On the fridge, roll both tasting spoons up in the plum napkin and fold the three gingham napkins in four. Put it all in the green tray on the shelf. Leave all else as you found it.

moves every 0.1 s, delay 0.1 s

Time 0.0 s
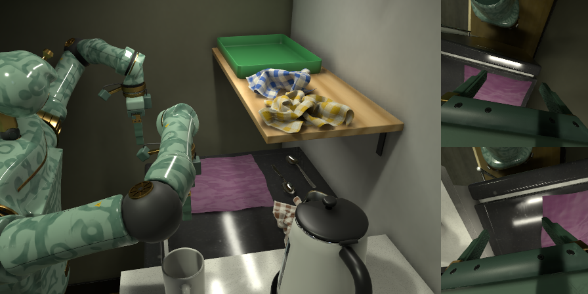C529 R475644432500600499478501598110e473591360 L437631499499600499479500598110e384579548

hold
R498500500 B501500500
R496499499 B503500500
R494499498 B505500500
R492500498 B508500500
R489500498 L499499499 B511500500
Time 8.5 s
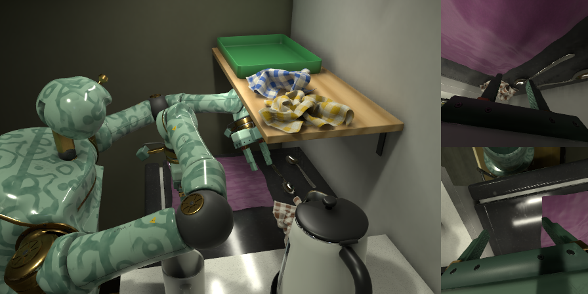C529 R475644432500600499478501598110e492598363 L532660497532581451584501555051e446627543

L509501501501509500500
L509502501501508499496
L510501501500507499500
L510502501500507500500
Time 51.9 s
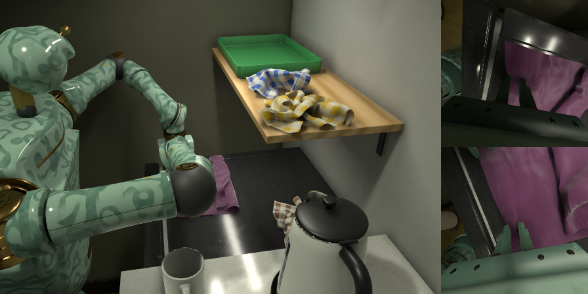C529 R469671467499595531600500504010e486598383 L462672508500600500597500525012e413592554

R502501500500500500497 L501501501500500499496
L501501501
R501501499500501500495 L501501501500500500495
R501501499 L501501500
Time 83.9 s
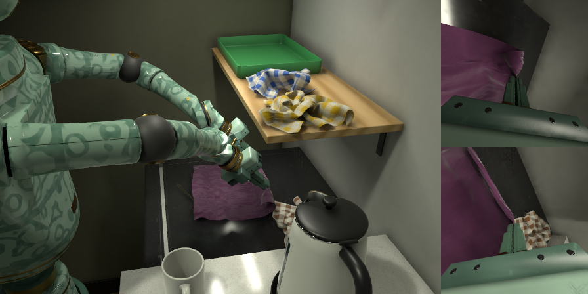C529 R530655467569570516572432485001e467581400 L524655508569572510571431510002e427587534

hold
L499500500
R500500499500500500508 L499500500500500500509
hold
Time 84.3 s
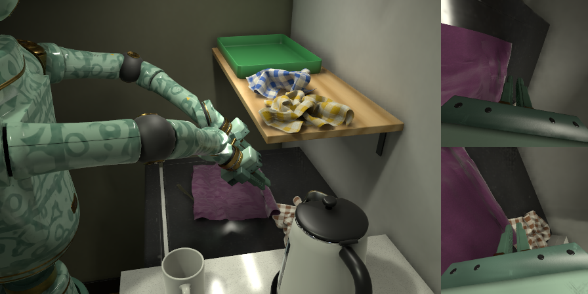C529 R530655467569571515572432486011e467581400 L524656508569572510571431510017e427587534

hold
R499499500
R499499500500500500509 L500499499500500500509
hold
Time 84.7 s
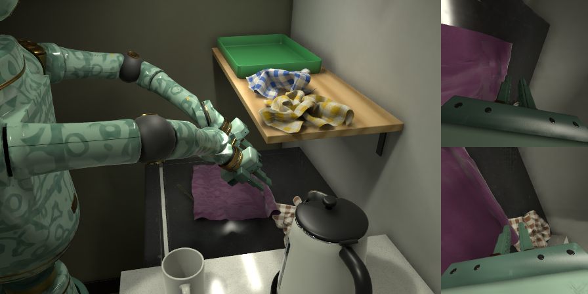C529 R530655467569571515572432486026e467581400 L524656508568572510571431510026e427587534

hold
L499499500
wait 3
R494493499500500500503 L494493499500500500503e497493505
R488486498501500500507 L487487498500500500507
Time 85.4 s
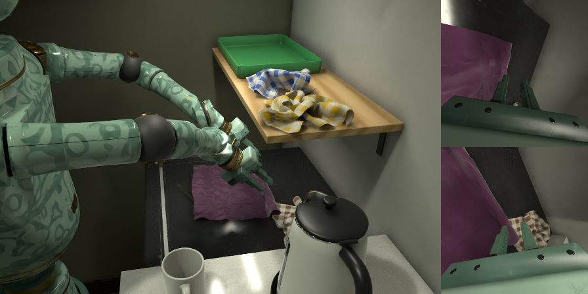C529 R529654467569571515572432486029e467580400 L523655508568572510571431510029e427586534

R481481496 L480482496
R476482495500500500505 L476482496500500500505
R474488495 L475488496500500501500
R475495495500498502505 L476496496499500503505
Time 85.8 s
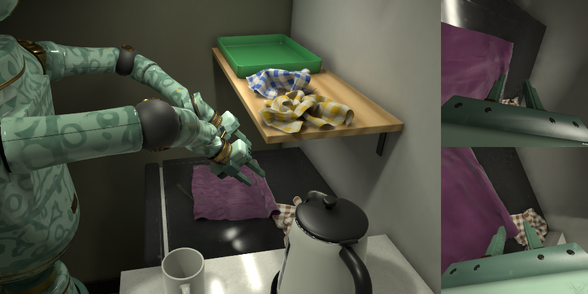C529 R520648465569570516572432486038e470571396 L514648507568572510572431510038e421583540

R475500495500496506500 L476501496498501505500
R475502494499494509505 L476502496497501508505
R474503494499493511500 L475503496495501511500
R474503495499491513505 L476503496494501513505
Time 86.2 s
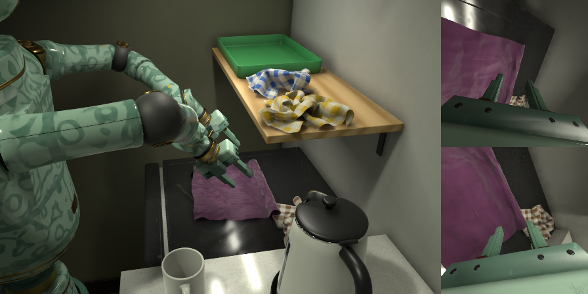C529 R509648463560578520580441492048e473567390 L504649505560580506579440513048e417581544

R475504495499490515500 L476504497494501515500
R475505495499489516505 L477504497495502515505
R476505495499490515500 L478505497495502515500e501488501
R477504496499490514503 L479504497495502514503e502490500
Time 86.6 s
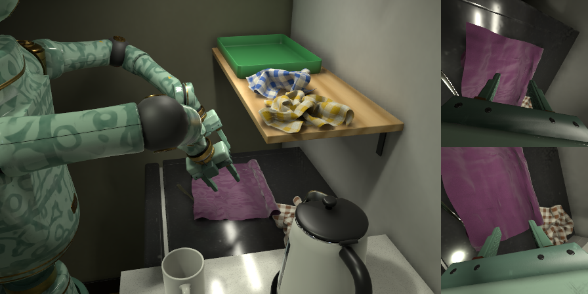C529 R499650461538589526591459505058e475566383 L494651504542591498590458515058e416576545

R479505496498491514500 L481504496495501513500
R481506496498491513500 L482506497496501513500
R482508496498492512500 L484508497496502512500
R482511497498492511504 L484511497496502511505
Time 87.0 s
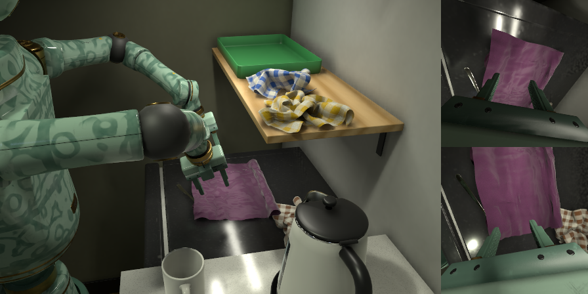C529 R491653459518594527596477518061e476568379 L487653503525596492596476515061e417575545

R483514496498491511500 L484514498497502511500
R485515496497491511500 L486516498498502512500
R487516497497492510500 L488516498498501511500
R489515498497493509500 L490515498498501509500
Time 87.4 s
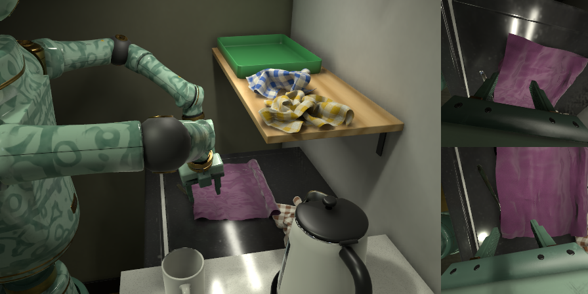C529 R484659458500597525595492530065e476574379 L481660502509599488599493513066e419577543

R491511498498495507500 L492511499498500507500
R494507498499496505503 L495507498499500505503
R497504499 L497504499
hold
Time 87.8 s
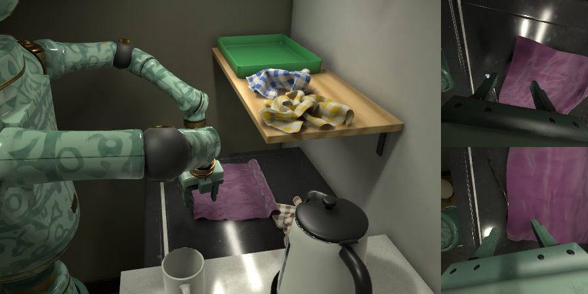C529 R482663458491597523593500536068e475578380 L478663502501599486599501513069e421579542

L500499500
hold
hold
hold
hold
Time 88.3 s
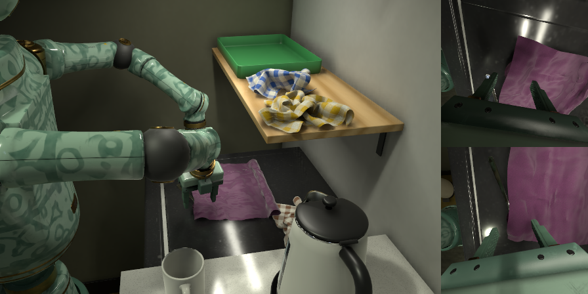C529 R482663458491597523593500536068e475578380 L478663502501599486599500513069e421579542

R500502500 L499503500
R500506499 L499506500500500500497
R499510499 L500510500
R499512500500500500497 L500511500
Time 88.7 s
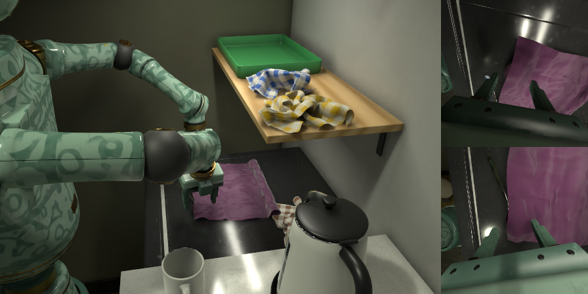C529 R482665458491597523593500536068e475580381 L478666502501599486599500513066e421580541

R499512500 L499512500
R499510500 L499510501
R499507500 L500507500
R499505500 L500505500
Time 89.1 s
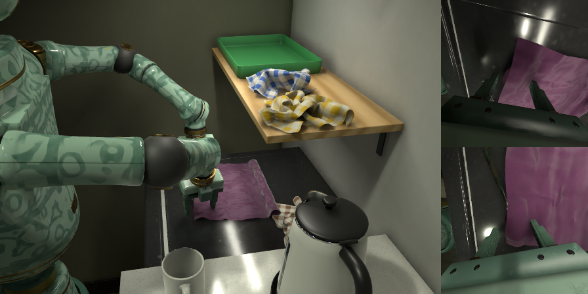C529 R482669458491597523593500536065e474583382 L478670502501599486599501513066e421583540

R500503500
hold
hold
R499499500500500500494 L499499500500500500493
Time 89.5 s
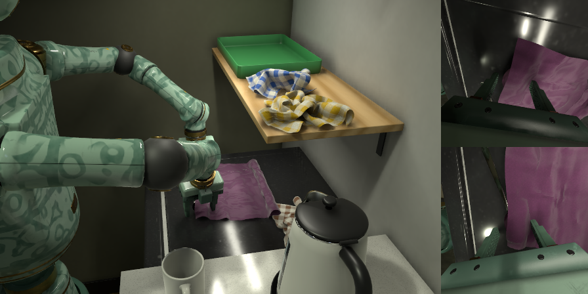C529 R482670458491597523593500536065e474583382 L478671502501599486599500513066e421583540

hold
hold
hold
R499499499500500499493 L499500499500500500494
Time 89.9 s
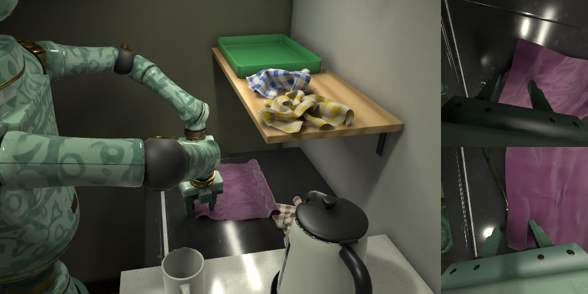C529 R481670458491597523593500536059e474583382 L478671502501599486599501513059e421583540

hold
R499500500500500500500
R499500500
R499500500500500500494 L500499500500500500493
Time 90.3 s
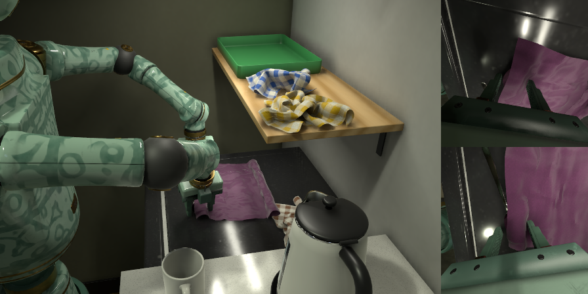C529 R481670458491597523593500536052e474583382 L478671502501599486599501513053e421583540

L499499500
hold
hold
R499499500500500500493 L500500500500500500493
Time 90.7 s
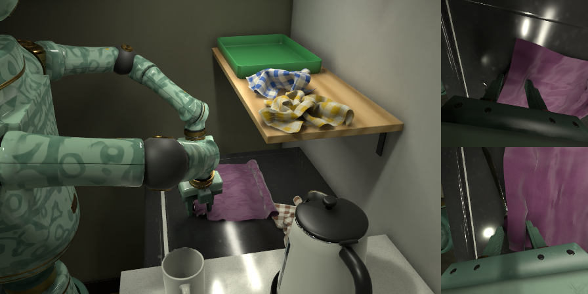C529 R481670458491597523593500536046e474583382 L478671502501599486599501513046e421583540

hold
L499499499
R499500499500500500493 L499499500500500500493
L499499500
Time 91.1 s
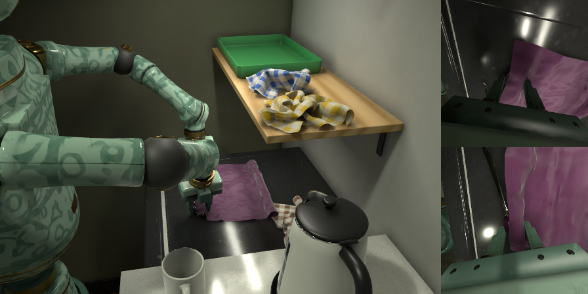C529 R481670458491597523593500536032e474583382 L478671502501599486599501513039e421583540

hold
R499499500500500500493 L499500499500500500490
L499500500500500500490
L499499500500500500490
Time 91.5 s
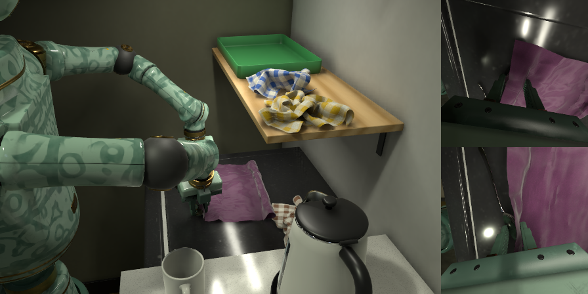C529 R481670458491597523593500536025e474583382 L478671502501599486599501513039e421583540

hold
hold
hold
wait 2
R499500500500500500494
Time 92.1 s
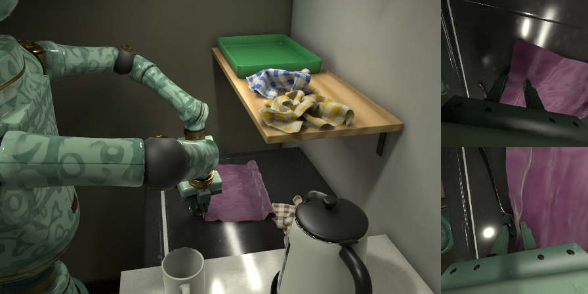C529 R481670458491597523593500536025e474583382 L478671502501599486599501513039e421583540

R500500500
hold
hold
hold
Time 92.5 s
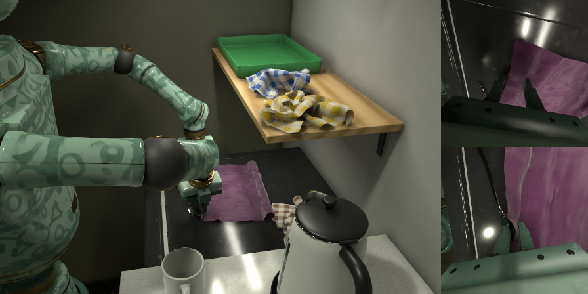C529 R481670458491597523593500536019e474583382 L478671502501599486599501513039e421583540

R500500500500500500493
hold
hold
R500500499
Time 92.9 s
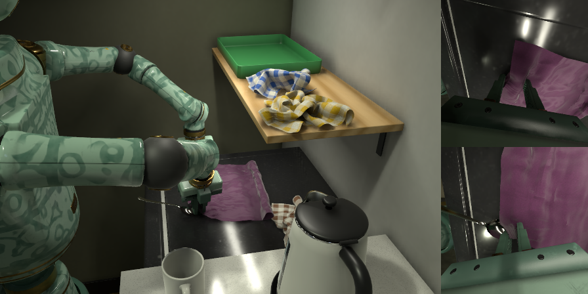C529 R481670458491597523593500536012e474583382 L478671502501599486599501513039e421583540

R500500499500500500496
R501500500
R501500500500500500497
hold
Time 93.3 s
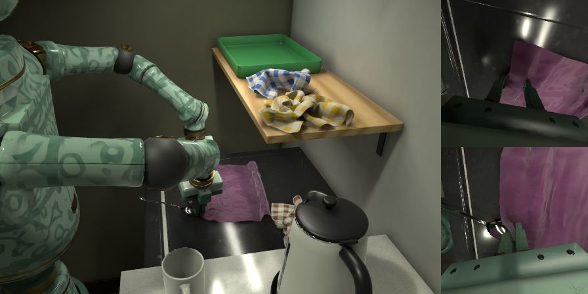C529 R481670458491597523593500536002e474583382 L478671502501599486599501513039e421583540

R500500500500500500506
hold
R500500500500500500493
hold
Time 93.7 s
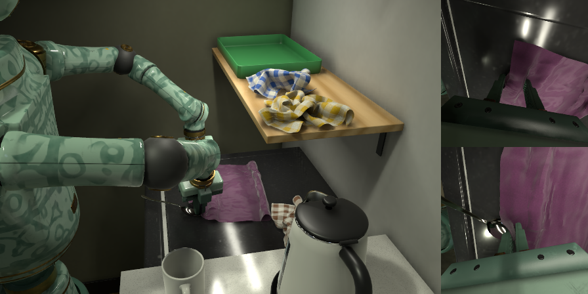C529 R481670458491597523593500536003e474583382 L478671502501599486599501513039e421583540

hold
hold
hold
R500498500500501500500 L499497499
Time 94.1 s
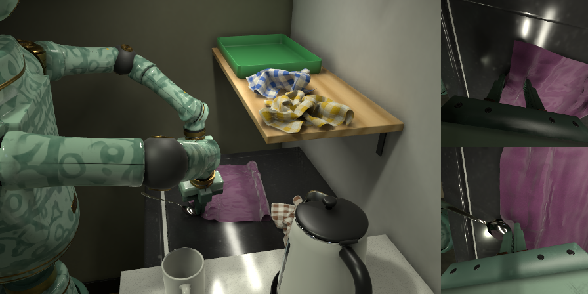C529 R482670458491597523593500536001e474583382 L478671502501599486599501513039e421583540

R500496500500502500500 L499495499
R500493500500503499500 L499492500
R500492500500504499500 L499491500
R500491500500505500500 L499490500
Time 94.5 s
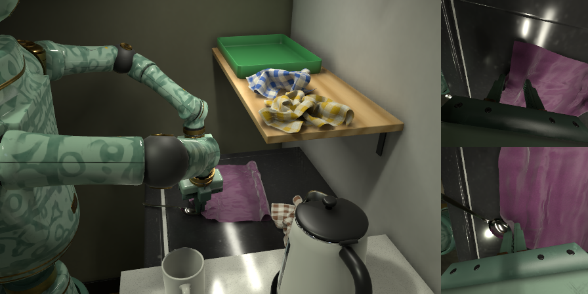C529 R482668458493597523595500532001e474581381 L477668502501599486599501513039e420582541

R500491501500505501500 L499490499
R500491501500504500500 L499490499
R500492500500504500500 L499491499
R500494499 L498494500
